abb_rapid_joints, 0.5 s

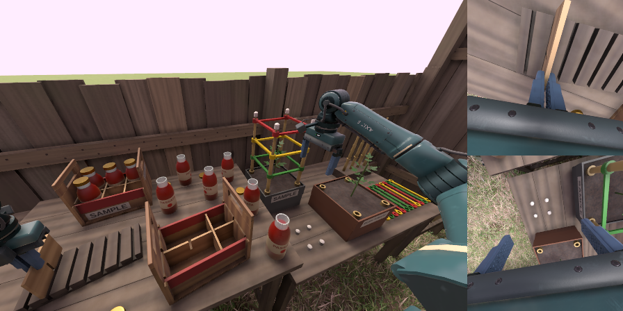R joints 77 67 -55 84 -98 112 -76, 460 -459 264, -1 0 -100, 100 0 -1, 110. L joints 105 60 -123 88 -82 70 36, 482 391 112, 0 0 -100, 19 -98 0, 5. Torso joints 410. Base. Camera 115 -30 563, 82 -29 -50, -33 -94 0
T_ROB_R: MoveAbsJ [76.6,67.0,-55.3,84.1,-97.7,112.0,-76.2], vmax, fine, tool0;
T_ROB_R: g_MoveTo 110.0;
T_ROB_L: MoveAbsJ [105.3,60.3,-123.4,88.4,-81.7,70.4,35.6], vmax, fine, tool0;
T_ROB_L: g_MoveTo 5.0;
Set_torso [409.9];
Set_base [0.0,0.0,0.0];

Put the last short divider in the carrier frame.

T_ROB_L: MoveAbsJ [117.1,61.2,-116.6,88.8,-77.5,87.9,35.4], vmax, fine, tool0;
T_ROB_L: g_MoveTo 0.4;
Set_base [0.1,-0.1,0.0];
